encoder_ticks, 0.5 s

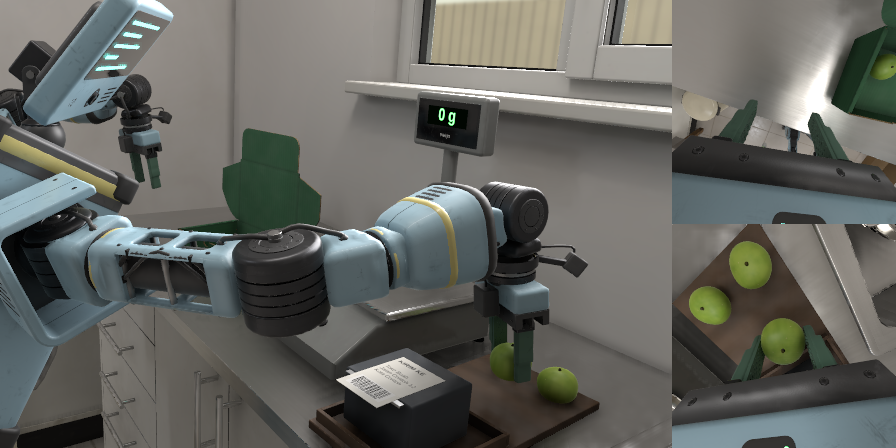R joints 140 76 -100 64 -94 95 -163, 481 -678 88, 9 -9 -99, -49 -87 3, 51. L joints 153 60 -99 115 -74 96 -125, 454 293 170, 17 0 -99, 0 -100 0, 69. Torso joints 379. Base. Camera -229 -1063 464, 67 70 -25, 73 -68 5
3638,2912,912,2780,980,3130,190,51,3788,2733,924,3362,1206,3140,630,69,379,0,0,2048

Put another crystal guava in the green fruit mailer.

3725,2884,947,2879,988,3257,278,48,3786,2734,923,3363,1204,3137,630,69,380,0,0,2048
